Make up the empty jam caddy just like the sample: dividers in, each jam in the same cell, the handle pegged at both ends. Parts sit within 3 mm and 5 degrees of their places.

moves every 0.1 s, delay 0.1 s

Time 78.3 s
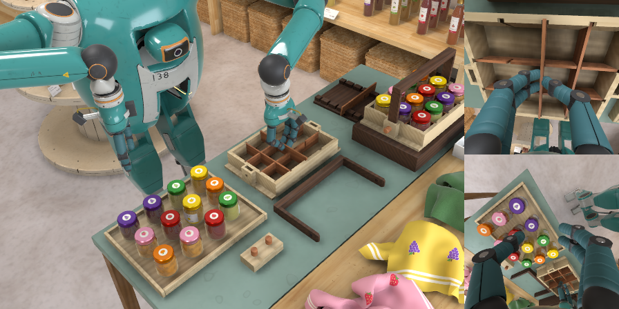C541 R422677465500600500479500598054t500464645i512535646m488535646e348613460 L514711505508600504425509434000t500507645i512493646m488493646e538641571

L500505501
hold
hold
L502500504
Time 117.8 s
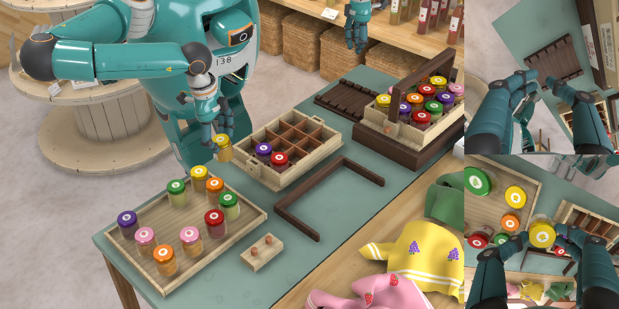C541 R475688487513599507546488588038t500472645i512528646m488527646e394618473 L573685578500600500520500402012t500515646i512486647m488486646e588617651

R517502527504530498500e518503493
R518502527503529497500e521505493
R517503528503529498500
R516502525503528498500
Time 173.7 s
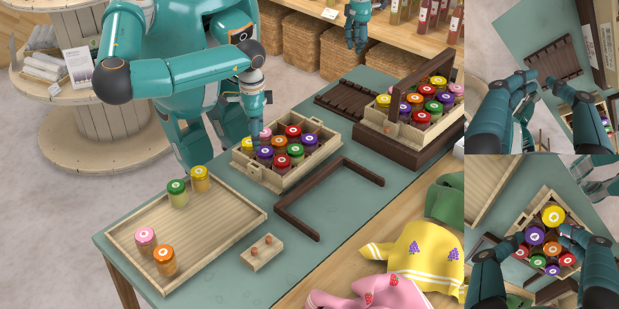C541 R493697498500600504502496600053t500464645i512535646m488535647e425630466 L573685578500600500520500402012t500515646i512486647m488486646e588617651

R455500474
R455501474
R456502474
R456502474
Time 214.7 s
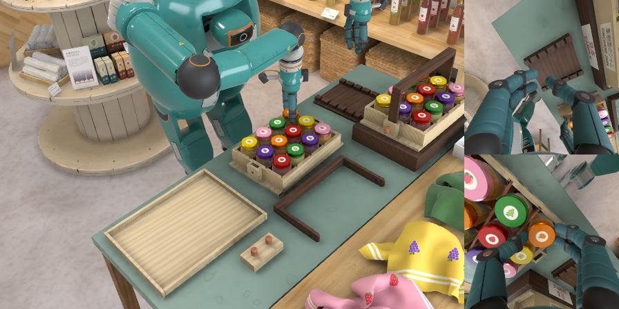C541 R520707534500600504502496600038t500472645i512527647m488526646e468640480 L573685578500600500520500402012t500515646i512486647m488486646e588617651

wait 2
R500501500t500514496i500488497m500489497 Lt500508500i500492500m500492501
Rt500501500i500499500m500499500
Rt500499500i500501500m500501500 Lm500493500
Rt500498500i500503500m500503500
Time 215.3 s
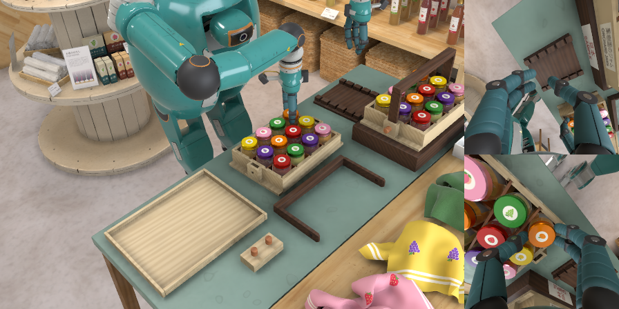C541 R520707534500600504502496600039t500471645i512527647m488526646e468641480 L573685578500600500520500402022t500520646i512482647m488481647e588617651

Rt500497500i500504500m500504500
R500501500t500494500i500507500m500507500 Li500499500
Rt500494500m500506500
Rt500497500i500503500
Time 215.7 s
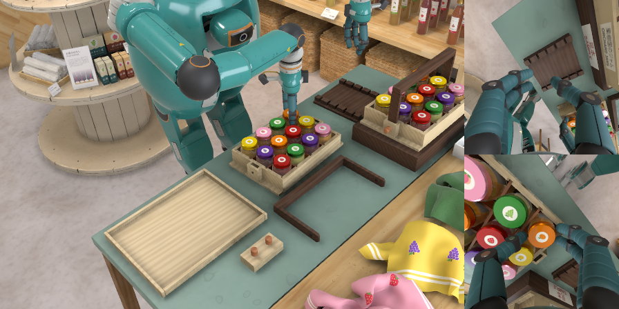C541 R520707534500600503502497600047t500467645i512532647m488531646e468641480 L573685578500600500520500402028t500523646i512478647m488478646e588617651

hold
hold
R499496499 L499501496500498500500
R497488498 L496502488499494501500
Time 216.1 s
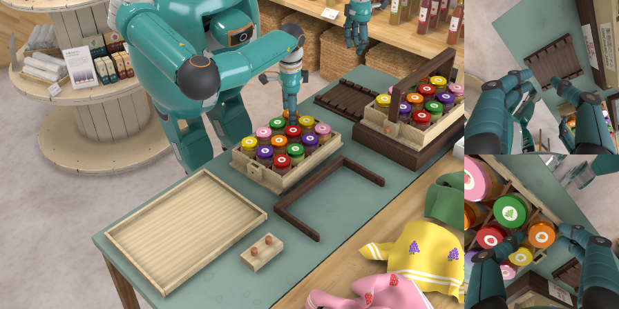C541 R520707534500600503502497600054t500464645i512535647m488535646e468641480 L573685578500600500520500402028t500523646i512478647m488478646e588617651

R491485491500499500500 L492504478498490501500
R480486481500497500500 L489505469497485502500
R470488472500497500500 L486507461497481502500
R464488466499497500500 L483508454496479502500
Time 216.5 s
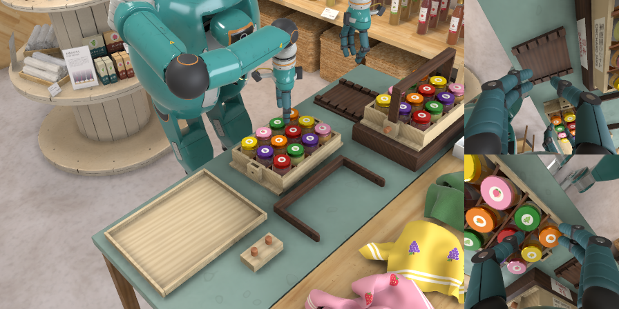C541 R514701528501600503499497600054t500464645i512535647m488535646e463637476 L570687567498600496538497407028t500523646i512478647m488478646e591621643

R462488464499496500500 L482508451496477503500
R462488464499496501500e447483486 L482508451496476503500e502514455
R462488464500496501500e446482490 L482509451495476503500e498512455
R461487464500496501500 L482508450495476503500
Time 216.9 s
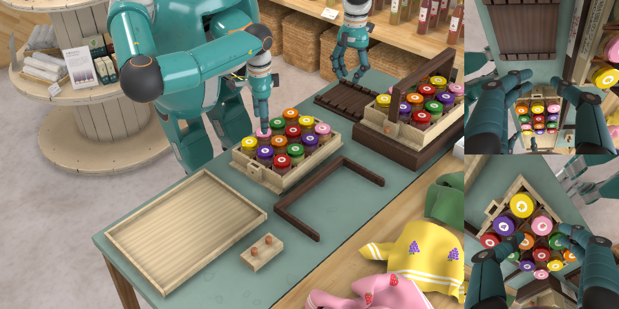C541 R498696513501600502493498600054t500464645i512535647m488535646e441632468 L562690546496599490567495426028t500523646i512478647m488478646e593628624

R461488464499496500500 L481510451496476503500
R462487464499496500500 L481508450495476503500
R462488464499496501500 L482509451495476503500
R462488464499496500500 L482508451495476503500
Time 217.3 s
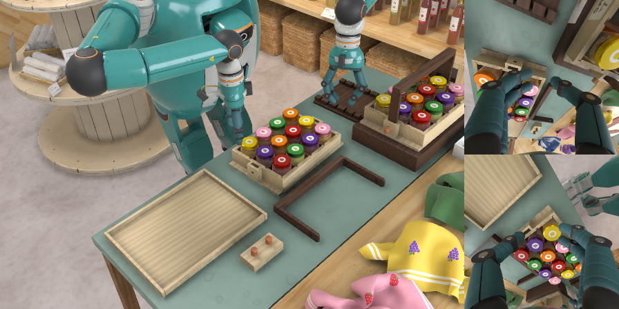C541 R481690497501600501487499599054t500464645i512535647m488535646e416625467 L554694523496598482589495455028t500523646i512478647m488478646e590634604

R464489467499496500500 L482508451496476502500
R468490471499496501500 L481508451496476502500
R475492476 L483508455495478503500
R483494483500499500500 L485507460495481503500
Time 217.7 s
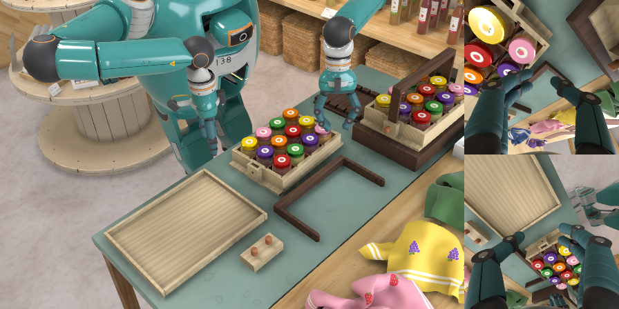C541 R467686483500600500481500598054t500464645i512535647m488535646e395618472 L547698502500597475599497489028t500523646i512478647m488478646e582640585

R490497490500499500500 L489506468497485502500
L492504477498489501500
L495502487498493500500
L498501495
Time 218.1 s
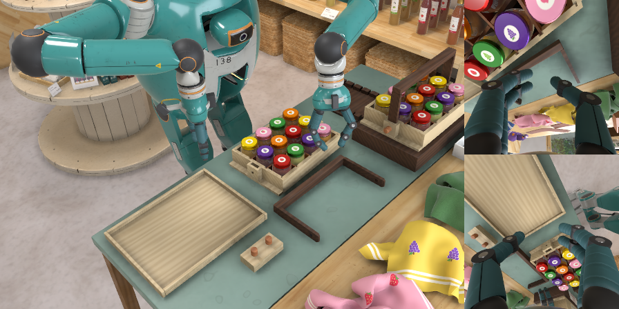C541 R463685479500600500480500598054t500464645i512535647m488535646e390616475 L543700489503596472600500510028t500523646i512478647m488478646e574643574

R500499500
hold
R500500500
B500499500
B501496500
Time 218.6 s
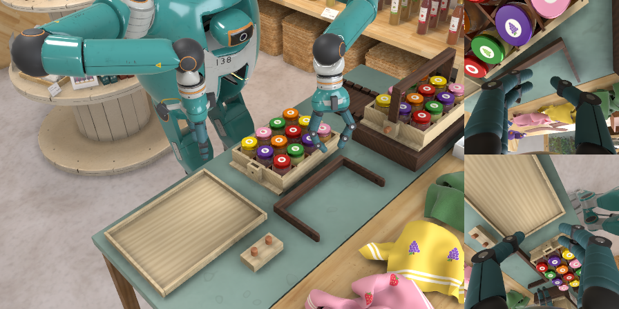C541 R463684479500600500481500598054t500464645i512535647m488535646e390616475 L542700489504596471599500511028t500523646i512478647m488478646e573643573

B501492501
B502488501
B502484501
B503480502
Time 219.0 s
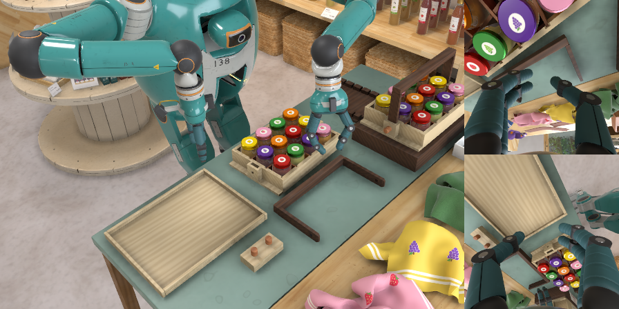C541 R462685477500600500480500598054t500464645i512535647m488535646e388616472 L541700487503596471599500511028t500523646i512478647m488478646e571643571

B504477502
B504474502
B504471503
B505469503
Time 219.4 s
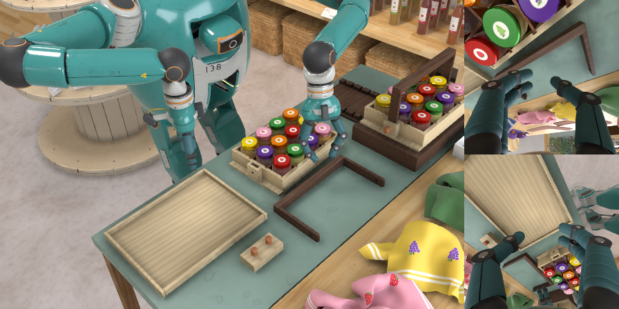C541 R456685469500600500480500598054t500464645i512535647m488535646e382616464 L535700479504596471599500512028t500523646i512478647m488478646e565643564

B506467503
B506465503
B506463503
B506462503
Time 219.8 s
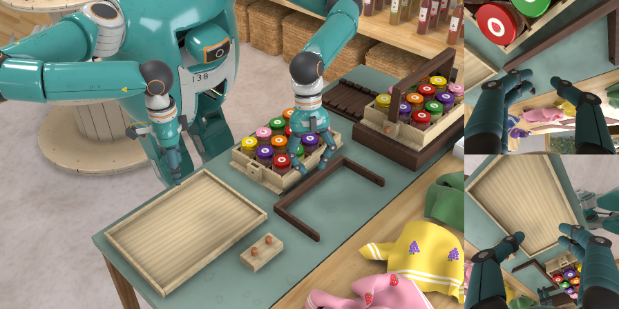C541 R448685458500600500479500598054t500464645i512535647m488535646e374616452 L527700469504596471599500513028t500523646i512478647m488478646e556643554

B506462503
B506462503
B506462503
B506463504
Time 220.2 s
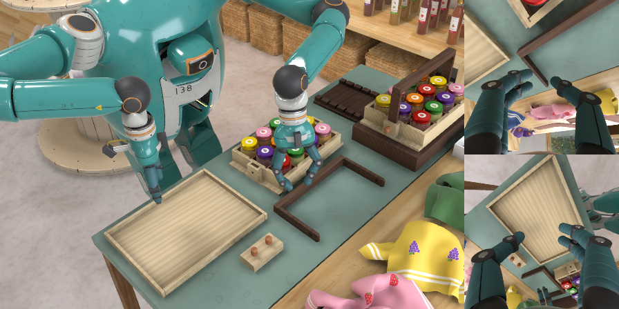C541 R438685445500600500478500598054t500464645i512535647m488535646e365616439 L517700456504596471599500513028t500523646i512478647m488478646e546643542

B505465504
B505466503
B505468502
B505471502
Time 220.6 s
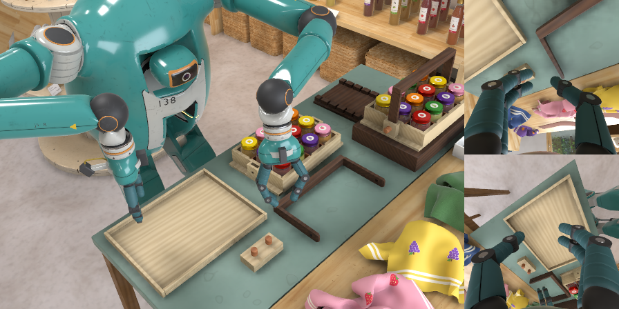C541 R430685432500600500477500597054t500464645i512535647m488535646e356616425 L508700445505596471599500514028t500523646i512478647m488478646e536643531

B504474502
B504477502
B503480502
B502484502
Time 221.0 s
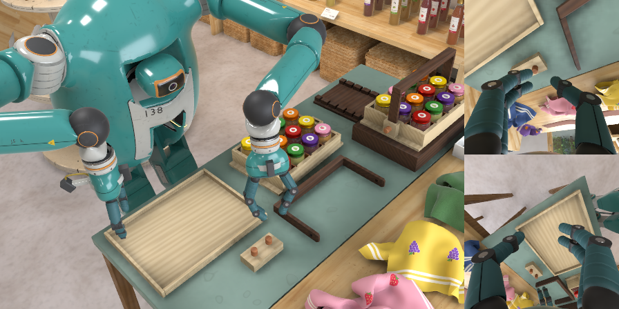C541 R423685423500600500476500597054t500464645i512535647m488535646e350616416 L502700436505596471599500515028t500523646i512478647m488478646e529643522

B502488501
B502492501
B501496500
hold
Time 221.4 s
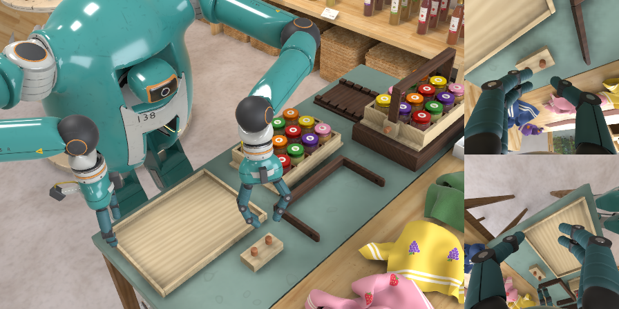C541 R420685418500600500476500597054t500464645i512535647m488535646e347616411 L499700432505596471599500515028t500523646i512478647m488478646e526643518

hold
hold
hold
hold
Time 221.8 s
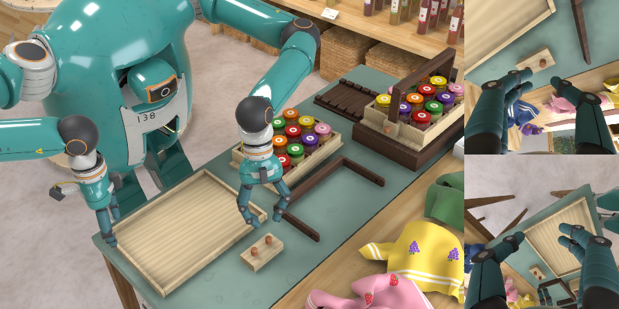C541 R420685418500600500476500597054t500464645i512535647m488535646e347616411 L499700432505596471599500515028t500523646i512478647m488478646e526643518

L500504500
L501508500
L501509500
L500507500500499500500
L500504500
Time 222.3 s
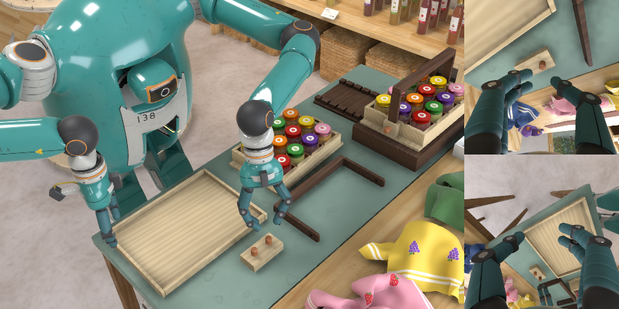C541 R420685418500600500476500597054t500464645i512535647m488535646e347616411 L499703431505596471599500515028t500523646i512478647m488478646e525644518

hold
hold
L501507499
L502514498
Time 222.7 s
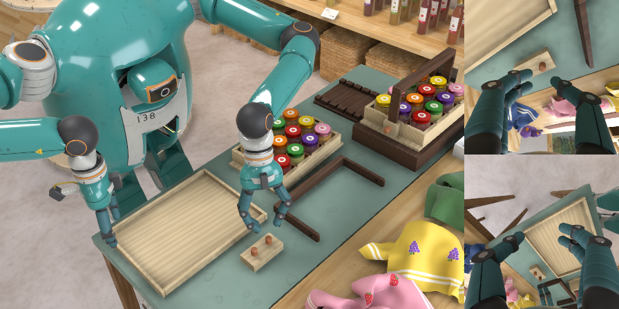C541 R420685418500600500476500597054t500464645i512535647m488535646e347616411 L499704431505596471599500516028t500523646i512478647m488478646e525645518

L503519497500500501500
L503520497
L501518499
L500512499
